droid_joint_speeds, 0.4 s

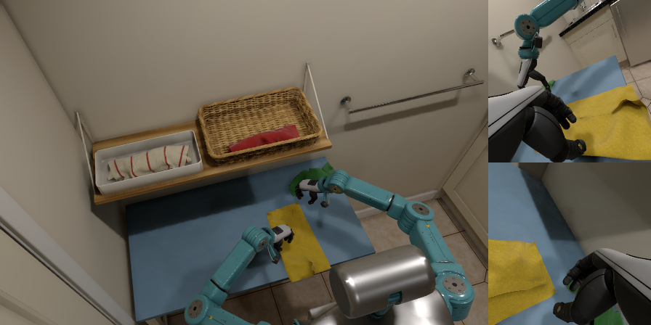R joints 80 23 -74 71 65 -53 12, 645 -75 78, -2 4 -100, 82 58 1, 31, tips 15 24 124, 21 70 125, 4 70 125. L joints 56 40 -52 113 68 -65 1, 470 81 97, -5 -13 -99, -53 85 -9, 30, tips 15 -24 124, 21 -69 125, 4 -69 125. Torso joints 251. Base. Camera -85 346 1386, 60 -14 -79, -27 -96 -3

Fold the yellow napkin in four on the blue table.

[0.03, 0.02, -0.10, 0.04, 0.22, 0.16, -0.76, 0.68, 0.000, 0.000, 0.000, 0.000, 0.000, 0.000, 0.000, 0.000, 0.000, 0.01, -0.08, -0.14, 0.16, -0.01, -0.07, -0.20, 0.67, 0.000, 0.002, 0.000, 0.000, 0.000, 0.000, 0.000, -0.002, 0.000, 0.000, 0.000, 0.000, 0.000]
